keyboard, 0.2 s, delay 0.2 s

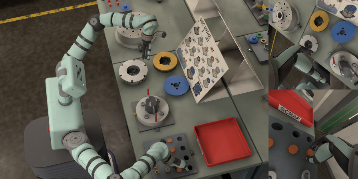R 107 1630 704, 0 100 0, 96 0 -29, 28, tips 13 20 104, 18 60 105, 3 61 105. L -33 1396 1233, -10 69 -72, 19 -69 -69, 81, tips 13 11 103, 18 -89 104, 3 -90 105. Base. Camera 2545, -6 80 59, 100 7 0

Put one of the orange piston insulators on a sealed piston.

R> thumb 0 0 1 index 0 1 0
